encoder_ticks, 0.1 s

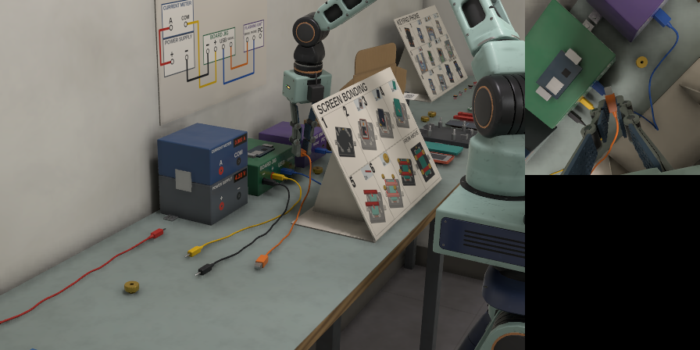R joints 51 44 39 94 -38 49 37, 544 -227 100, 9 -7 -99, -55 -83 0, 15. Torso joints 393. Base. Camera -245 1341 659, 47 -82 -34, -87 -50 0
2623,2545,2494,3118,1620,2604,2471,15,393,0,0,2048

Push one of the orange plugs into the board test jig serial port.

2667,2570,2533,3103,1605,2614,2295,0,393,0,0,2048
